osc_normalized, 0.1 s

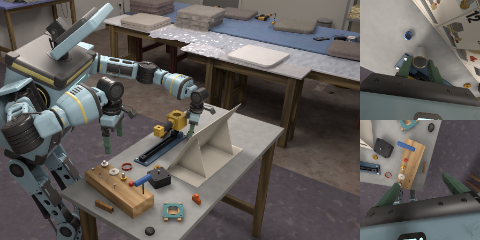R 419 -305 315, 0 0 -100, 0 -100 0, 110. L 618 254 60, -17 -1 -99, 6 -100 0, 40. Base. Camera 854 -1395 1042, -15 86 -48, 98 19 2

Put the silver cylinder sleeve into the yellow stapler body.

[0.000, 0.000, 0.000, 0.000, 0.000, 0.000, -1.00, -0.003, 0.001, 0.126, 0.001, -0.002, 0.006, 0.38, 0.000, 0.000, 0.000]
